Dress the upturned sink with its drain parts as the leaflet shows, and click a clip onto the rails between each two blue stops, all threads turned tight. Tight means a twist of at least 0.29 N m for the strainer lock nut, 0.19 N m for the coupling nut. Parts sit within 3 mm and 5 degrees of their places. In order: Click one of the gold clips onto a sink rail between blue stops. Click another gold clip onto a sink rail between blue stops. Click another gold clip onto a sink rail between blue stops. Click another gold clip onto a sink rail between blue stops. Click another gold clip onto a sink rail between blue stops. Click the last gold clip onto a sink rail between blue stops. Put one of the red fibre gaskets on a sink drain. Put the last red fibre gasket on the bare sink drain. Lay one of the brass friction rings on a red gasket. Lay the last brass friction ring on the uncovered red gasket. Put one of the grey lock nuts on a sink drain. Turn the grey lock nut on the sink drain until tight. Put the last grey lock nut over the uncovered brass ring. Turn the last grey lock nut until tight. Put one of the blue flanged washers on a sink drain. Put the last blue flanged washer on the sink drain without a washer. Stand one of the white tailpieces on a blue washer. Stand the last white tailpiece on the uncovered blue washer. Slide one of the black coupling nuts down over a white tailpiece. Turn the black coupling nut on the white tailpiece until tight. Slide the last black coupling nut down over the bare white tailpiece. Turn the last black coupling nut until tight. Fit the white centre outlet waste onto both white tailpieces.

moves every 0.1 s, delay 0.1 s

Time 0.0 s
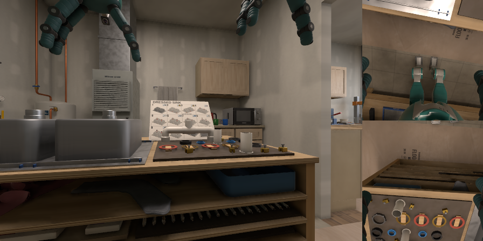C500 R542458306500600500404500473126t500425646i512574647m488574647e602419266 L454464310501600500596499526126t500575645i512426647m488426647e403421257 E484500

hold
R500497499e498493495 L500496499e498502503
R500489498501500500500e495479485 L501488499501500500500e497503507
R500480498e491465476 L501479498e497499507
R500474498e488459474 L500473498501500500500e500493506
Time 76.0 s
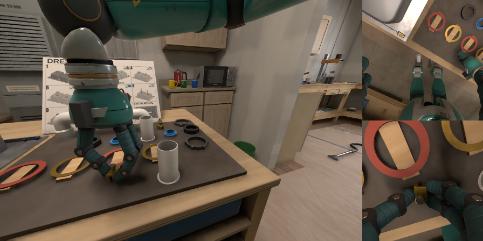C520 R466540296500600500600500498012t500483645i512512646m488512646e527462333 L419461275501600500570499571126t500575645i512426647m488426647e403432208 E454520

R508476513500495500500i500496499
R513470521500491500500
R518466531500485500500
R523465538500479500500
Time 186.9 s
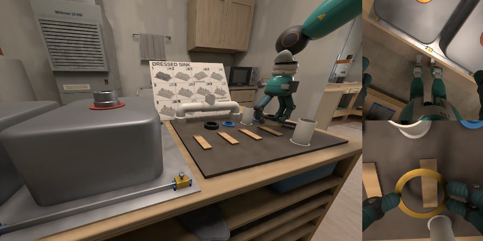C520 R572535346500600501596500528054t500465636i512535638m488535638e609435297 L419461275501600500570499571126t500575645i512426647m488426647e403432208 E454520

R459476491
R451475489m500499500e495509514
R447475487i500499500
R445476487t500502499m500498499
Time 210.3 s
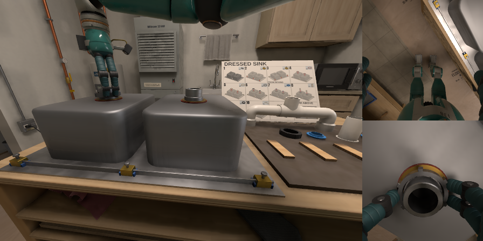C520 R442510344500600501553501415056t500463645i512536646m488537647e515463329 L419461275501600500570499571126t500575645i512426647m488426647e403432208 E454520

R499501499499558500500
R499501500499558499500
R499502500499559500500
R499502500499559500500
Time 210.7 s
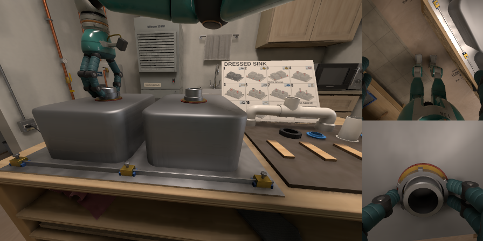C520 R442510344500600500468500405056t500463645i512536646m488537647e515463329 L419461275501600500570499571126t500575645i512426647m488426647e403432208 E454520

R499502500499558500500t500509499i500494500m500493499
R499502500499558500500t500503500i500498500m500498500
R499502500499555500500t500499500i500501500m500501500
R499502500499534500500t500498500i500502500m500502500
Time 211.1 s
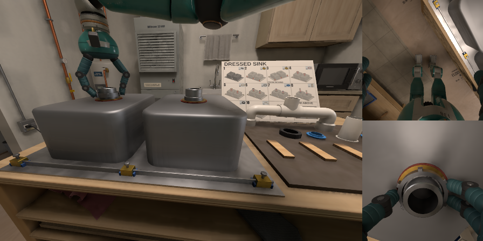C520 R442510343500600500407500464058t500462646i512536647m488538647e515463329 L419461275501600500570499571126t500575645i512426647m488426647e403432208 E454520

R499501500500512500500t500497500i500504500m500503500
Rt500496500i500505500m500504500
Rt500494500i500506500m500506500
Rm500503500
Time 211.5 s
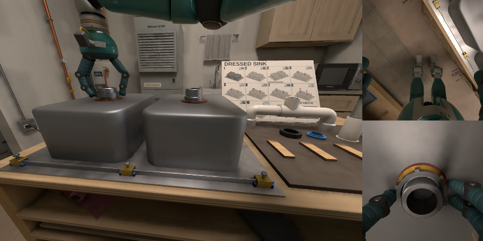C520 R442510343500600500401500483065t500458646i512540647m488541647e515463329 L419461275501600500570499571126t500575645i512426647m488426647e403431208 E454520

Rt500497500
R500500501500488500500
R500500501500466500500
R500500500500450500500
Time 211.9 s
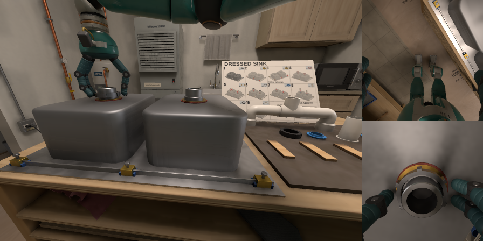C520 R442510344500600500405500469072t500455646i512543647m488544647e515463329 L419461275501600500570499571126t500575645i512426647m488426647e403431208 E454520

R500500499500446500500
R500500500501446500500
R500500500501445501500
R501501500500445501500
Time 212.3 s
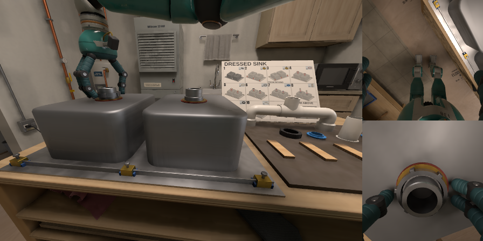C520 R442510344500600500457500410072t500455646i512543647m488544647e515463329 L419461275501600500570499571126t500575645i512426647m488426647e403432208 E454520

R501501500500446500500
R500500500501446500500
R499500500501445500500
R500500500501445500500
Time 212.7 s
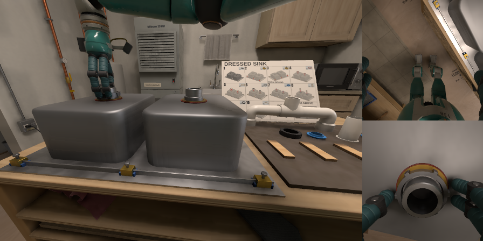C520 R442510343500600500538500407072t500455646i512543647m488544647e515463329 L419461275501600500570499571126t500575645i512426647m488426647e403432208 E454520

R500500500500445500500
R500500500500445501500
R500500500501446501500
R500500500501446500500
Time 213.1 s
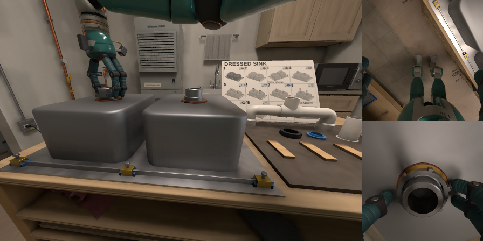C520 R442510343500600500594500466072t500455646i512543647m488544647e515463329 L419461275501600500570499571126t500575645i512426647m488426647e403432208 E454520

R500500500501445500500
R500500500500445500500
R500501500500446500500
R500500500500446501500
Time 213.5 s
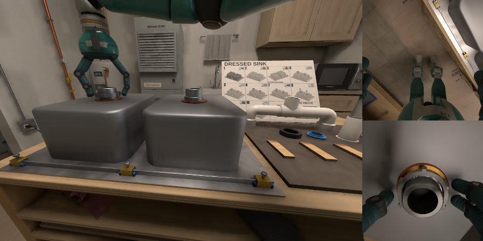C520 R442510344500600500589500546072t500455646i512543647m488544647e515463329 L419461275501600500570499571126t500575645i512426647m488426647e403432208 E454520

R500500500501445501500
R500500500501445500500
R500500500501445500500
R500500500500445500500
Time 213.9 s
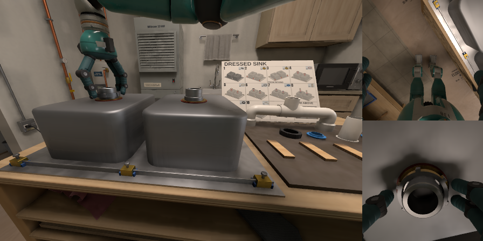C520 R442510343500600500526500597072t500455646i512543647m488544647e515463329 L419461275501600500570499571126t500575645i512426647m488426647e403432208 E454520

R500500500500446500500
R500500500500446501500t500505500i500495500m500495500
R500500500501445501500
R500501500501458500500t500505500i500495500m500495500
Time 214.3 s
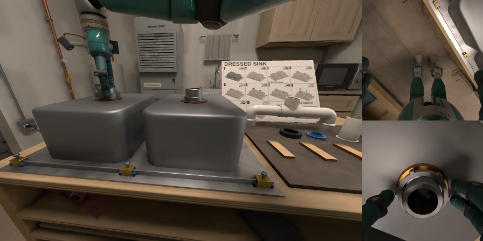C520 R442510343500600500447500585068t500457646i512542647m488542647e515463329 L419461275501600500570499571126t500575645i512426647m488426647e403432208 E454520

R500500500500480500500t500505500i500495500m500495500
Rt500505500i500495500m500495500
Rt500505500i500499500m500495500
R500500500t500499500m500495500
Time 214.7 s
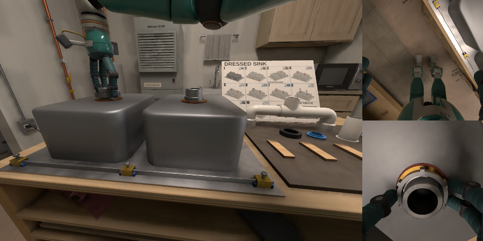C520 R442510343500600500425500566060t500461646i512538647m488537647e515463329 L419461275501600500570499571126t500575645i512426647m488426647e403432208 E454520

R500500500500512500500t500502500i500498500m500499500
R500500500500534500500t500506499i500494499m500496499
R500500500499550499500t500512498i500492499m500493499
R500500501499554499500t500513498i500492499m500490498
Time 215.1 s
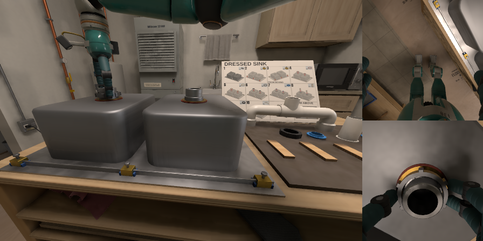C520 R442510343500600500451500587058t500461646i512537646m488536647e515463329 L419461275501600500570499571126t500575645i512426647m488426647e403432208 E454520

R500500500500554500500i500492499
R501500500500555500500i500492499
R501500500499555500500m500490499
R501500500499555499500
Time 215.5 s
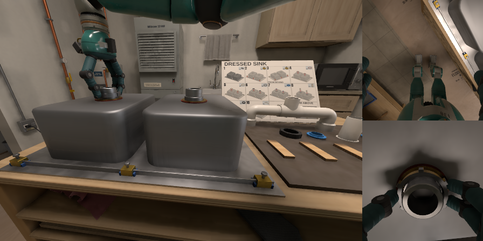C520 R442510344500600500531500595057t500462646i512537646m488536647e515463329 L419461275501600500570499571126t500575645i512426647m488426647e403432208 E454520

R501500500499555499500
R500500499499555500500
R500500499499554500500
R500500499499554500500
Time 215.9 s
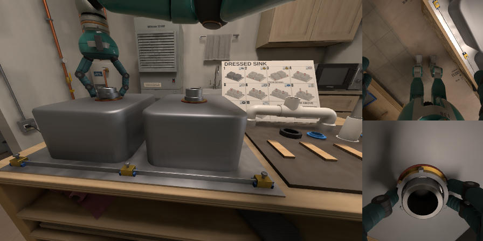C520 R442510344500600500591500541057t500462646i512537646m488536647e515463329 L419461275501600500570499571126t500575645i512426647m488426647e403431208 E454520

R500500499500555500500
R500500499500555500500
R500500499499555500500
R500500499499555500500
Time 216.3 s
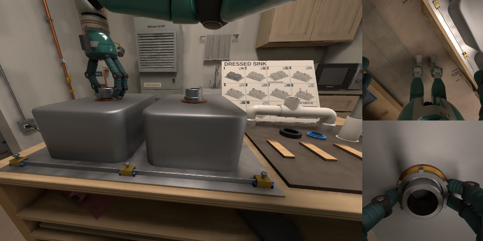C520 R442510344500600500592500460057t500462646i512537646m488536647e515463329 L419461275501600500570499571126t500575645i512426647m488426647e403432208 E454520

R499500499499554500500
R499500499499554500500
R499500499499555500500
R499500499500555500500
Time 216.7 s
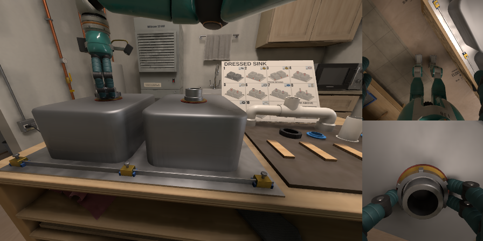C520 R443510344500600500533500406057t500462646i512537646m488536647e515463329 L419461275501600500570499571126t500575645i512426647m488426647e403432208 E454520

R499500500500555500500
R499500500499555500500
R499500500499554500500
R499500500499554500500
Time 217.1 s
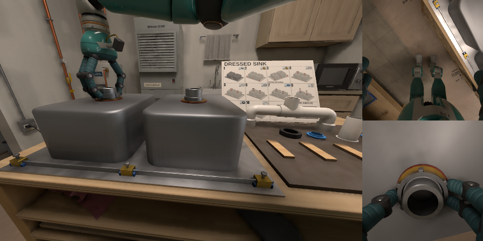C520 R443511343500600500453500412057t500462646i512537646m488536647e515463330 L419461275501600500570499571126t500575645i512426647m488426647e403432208 E454520

R499500500499555500500t500506499i500496500m500495499
R499500501499555500500t500501500i500500501m500500501
R499500501500543500500t500499500i500502500m500502500
R499500501500521500500t500497500i500503500m500503500
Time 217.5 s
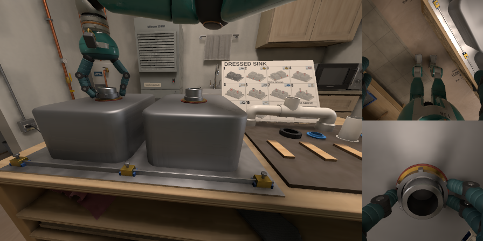C520 R442510343500600500404500473059t500461646i512538647m488537647e515463330 L419461275501600500570499571126t500575645i512426647m488426647e403432208 E454520

Rt500496500i500504499m500503499
Rt500494500i500505500m500506500
Ri500504500m500505500
Rt500498500i500503500m500504500
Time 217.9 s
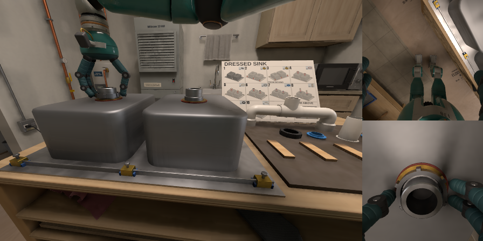C520 R442510344500600500401500483068t500456646i512542646m488542647e515463329 L419461275501600500570499571126t500575645i512426647m488426647e403432208 E454520

hold
R501500500
hold
R501500500
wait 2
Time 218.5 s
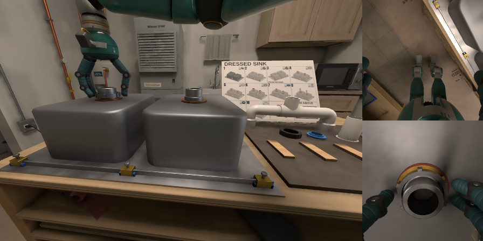C520 R443510344500600500401500483072t500455646i512544646m488544647e515463330 L419461275501600500570499571126t500575645i512426647m488426647e403432208 E454520

R500500500500476500500
R500500500501451500500
R500500500501443500500
R500500500501443500500
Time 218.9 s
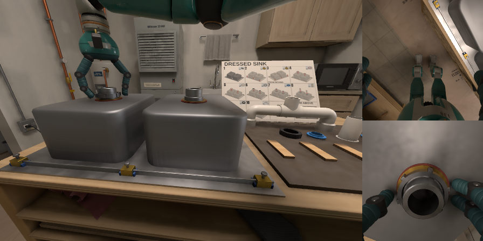C520 R443511344500600500420500440072t500455646i512544646m488544647e515463330 L419461275501600500570499571126t500575645i512426647m488426647e403432208 E454520

R500500500500442500500
R500500500500442500500
R500500500501443501500
R500500500501443501500
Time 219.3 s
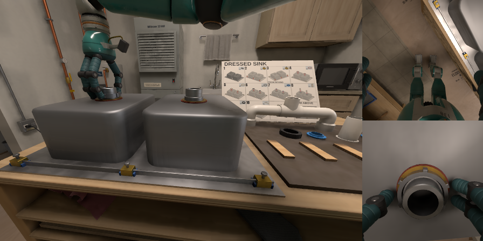C520 R443510344500600500494500400072t500455646i512544646m488544647e515463329 L419461275501600500570499571126t500575645i512426647m488426647e403432208 E454520

R500500500501442500500
R500500500501442500500
R500500500500442500500
R500500500500442500500
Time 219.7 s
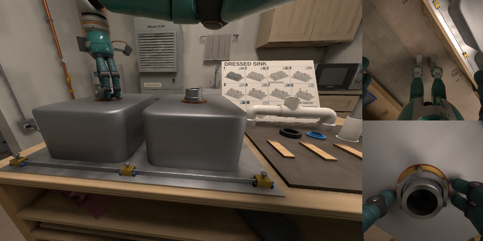C520 R443510344500600500573500432072t500455646i512544646m488544647e515463330 L419461275501600500570499571126t500575645i512426647m488426647e403432208 E454520

R499500500501443501500
R500500500501443501500
R500500500501442500500
R500500500501442500500
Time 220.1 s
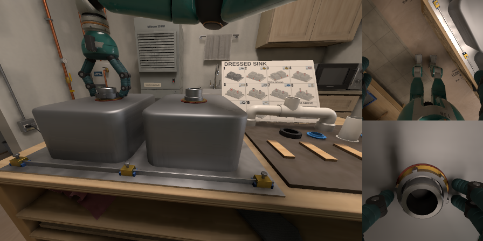C520 R443511344500600500599500512072t500455646i512544646m488544647e515463330 L419461275501600500570499571126t500575645i512426647m488426647e403432208 E454520

R500500500500443500500
R500500500500443500500
R500500500501442501500
R500500500501442501500
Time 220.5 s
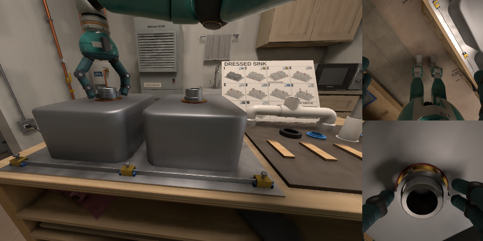C520 R443510344500600500555500584072t500455646i512544646m488544647e515463329 L419461275501600500570499571126t500575645i512426647m488426647e403432208 E454520

R500500500500442500500
R500500500500442500500
R500500500501443500500
R500500500501443500500t500504500i500496500m500496500
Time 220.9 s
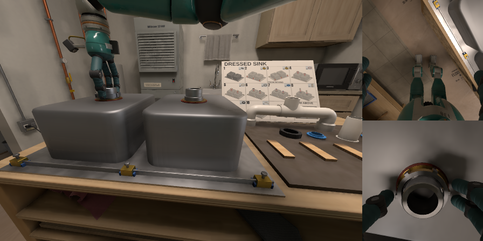C520 R443510344500600500470500595072t500455646i512544646m488544647e515463329 L419461275501600500570499571126t500575645i512426647m488426647e403432208 E454520

R500500500500442500500t500505500i500495500m500495500
R500500500500446501500t500505500i500495500
R500500500500467501500t500505500i500495500m500495500
R500500500500488500500t500501500i500499500m500495500
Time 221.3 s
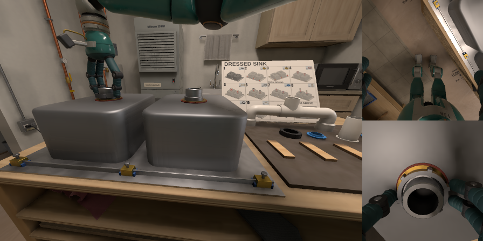C520 R443510343500600500411500545064t500459646i512540646m488540647e515463330 L419461275501600500570499571126t500575645i512426647m488426647e403432208 E454520

Rt500500499m500495500
Rm500495500
Rt500501500m500499500
Rt500506500i500496500m500497499
R501500500500513500500t500511500i500493500m500494499
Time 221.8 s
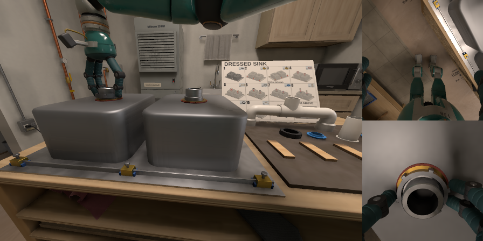C520 R442510343500600500409500541063t500458645i512540647m488536647e515463329 L419461275501600500570499571126t500575645i512426647m488426647e403432208 E454520

R501500500500537500500t500513498i500491499m500492498
R501500501500553499500i500491499m500491499
R501500501499557499500t500511498i500489498m500489498
R501500501499557500500i500489499
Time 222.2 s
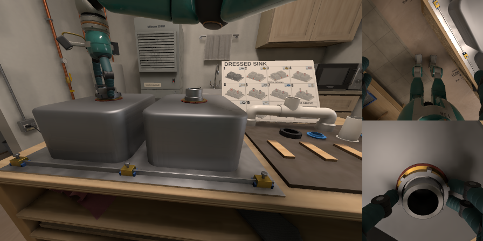C520 R442510343500600500446500584058t500462645i512539647m488536647e515463330 L419461275501600500570499571126t500575645i512426647m488426647e403432208 E454520

R501500500500558500500
R501500500499558499500m500490499
R501500500499558499500
R501500500499558500500
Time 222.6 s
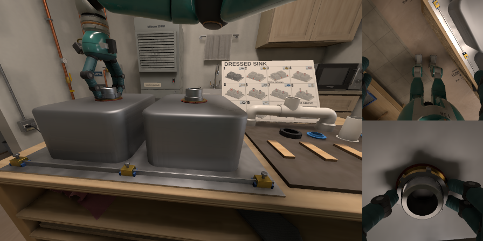C520 R442511344500600500530500595058t500462645i512538646m488535646e515463329 L419461275501600500570499571126t500575645i512426647m488426647e403432208 E454520

R501500499499558500500
R501500499499558500500
R500500499499558499500
R500500499499558500500
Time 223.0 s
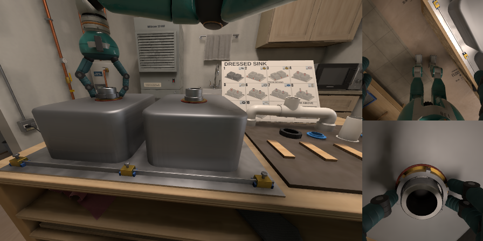C520 R443511344500600500593500538058t500461645i512538646m488534647e515463329 L419461275501600500570499571126t500575645i512426647m488426647e403432208 E454520

R500500499499557500500
R500500499499557500500
R500500499499558500500
R500500500500558500500
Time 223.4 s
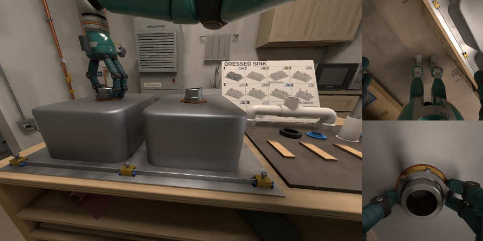C520 R443511344500600500589500453058t500461645i512538647m488534647e515463329 L419461275501600500570499571126t500575645i512426647m488426647e403432208 E454520

R500500500500558500500
R499500500499558500500
R500500500499558500500
R500500500499558499500
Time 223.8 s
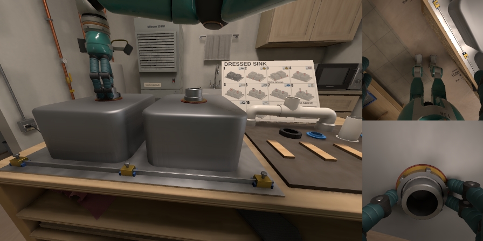C520 R443511343500600500521500402058t500461645i512538647m488535647e515463330 L419461275501600500570499571126t500575645i512426647m488426647e403432208 E454520

R500500500500558499500
R500500501500558500500
R500500501499558500500
R500500501499558500500t500506499i500495499m500495499
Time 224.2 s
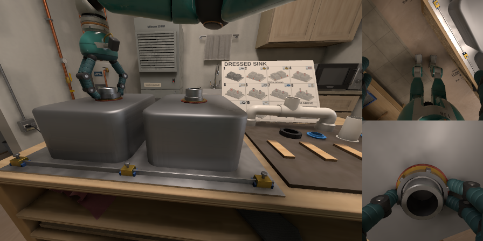C520 R443511343500600500438500421058t500462645i512538647m488535647e515463330 L419461275501600500570499571126t500575645i512426647m488426647e403432208 E454520

R500500501500558500500t500499500i500499500m500499500
R500500501500545500500t500498500i500501500m500501500
R501500501499521500500t500497500i500502500m500503500
Rt500496500i500504500m500504500
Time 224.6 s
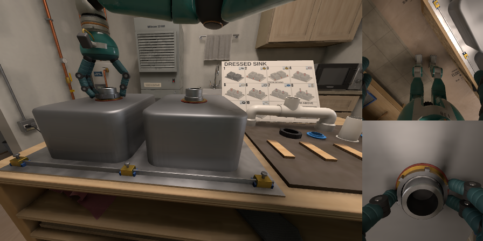C520 R442511344500600500402500482061t500460645i512539647m488536647e515463330 L419461275501600500570499571126t500575645i512426647m488426647e403432208 E454520

Rt500495500i500506500m500508500
R500500500500500500500
Rt500498500i500502500m500504500
hold
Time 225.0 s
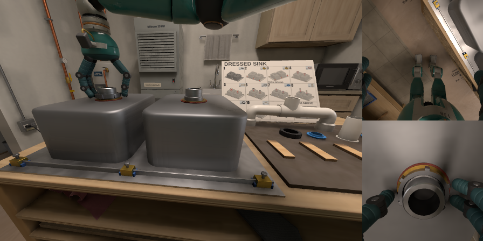C520 R443511344500600500401500483072t500455645i512545647m488543647e515463330 L419461275501600500570499571126t500575645i512426647m488426647e403432208 E454520

Ri500499500
R500500500500496500500
R500500500501477500500
R500500500501456500500
R500500500500446500500
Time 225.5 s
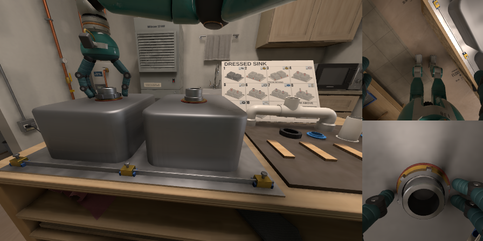C520 R443511344500600500405500469072t500455645i512544647m488544647e515463330 L419461275501600500570499571126t500575645i512426647m488426647e403432208 E454520

R500500499500445500500
R500500500501445501500
R500500500501444501500
R500500500501444500500
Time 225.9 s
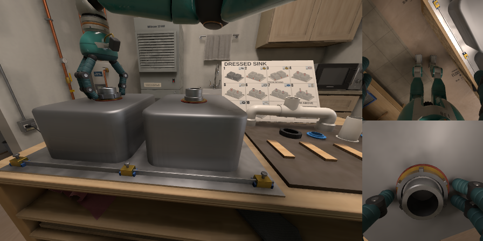C520 R443511344500600500458500409072t500455645i512544647m488544647e515463330 L419461275501600500570499571126t500575645i512426647m488426647e403432208 E454520

R500500500501444500500
R500500500500445500500
R500500500500445500500
R500500500501444500500
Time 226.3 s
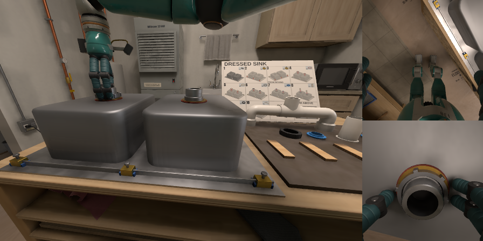C520 R443511344500600500540500408072t500455645i512544647m488544647e515463330 L419461275501600500570499571126t500575645i512426647m488426647e403432208 E454520

R500500500501444501500
R500500500500445501500
R500500500500445500500
R500500500501444500500
